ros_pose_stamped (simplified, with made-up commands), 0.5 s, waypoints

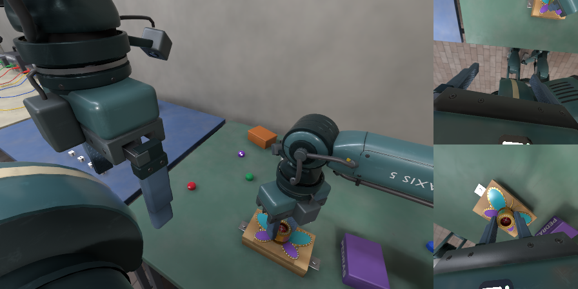R 363 111 58, 0 1 -100, 87 -50 0, 36. L 160 240 255, 0 0 -100, 0 -100 0, 110. Base. Camera 97 56 427, 63 52 -58, 64 -77 0
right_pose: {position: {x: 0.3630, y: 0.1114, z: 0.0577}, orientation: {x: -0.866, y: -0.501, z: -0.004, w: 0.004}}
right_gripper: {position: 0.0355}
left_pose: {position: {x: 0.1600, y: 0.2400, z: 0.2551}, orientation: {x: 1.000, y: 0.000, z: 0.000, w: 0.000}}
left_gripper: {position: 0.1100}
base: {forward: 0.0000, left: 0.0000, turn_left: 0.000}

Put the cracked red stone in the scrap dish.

right_pose: {position: {x: 0.3620, y: 0.1117, z: 0.0594}, orientation: {x: -0.808, y: -0.590, z: -0.003, w: 0.002}}
right_gripper: {position: 0.0256}
left_pose: {position: {x: 0.1600, y: 0.2399, z: 0.2551}, orientation: {x: 1.000, y: 0.000, z: 0.000, w: 0.000}}
base: {forward: -0.0002, left: -0.0001, turn_left: 0.000}
